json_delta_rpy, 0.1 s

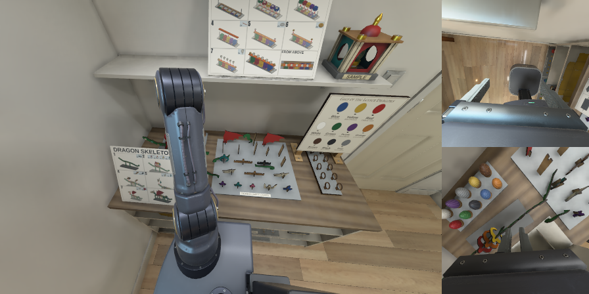R 202 -605 191, -10 -10 -99, -79 61 2, 16. L 410 176 323, 0 0 -100, 0 -100 0, 110. Base. Head -86 49. Camera -23 -79 761, 5 -65 -76, -100 -7 0

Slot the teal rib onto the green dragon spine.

{"right": {"position": {"x": -14.6, "y": 1.5, "z": -4.1}, "rotation": {"roll": 0.2, "pitch": -0.1, "yaw": -3.7}}}
